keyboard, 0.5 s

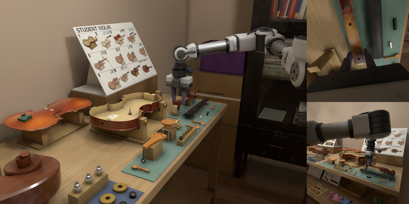R 116 418 1215, 0 100 0, 88 0 -48, 35. Base. Camera 464, 0 33 95, 100 0 0

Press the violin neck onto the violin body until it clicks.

> a1 r19 x35
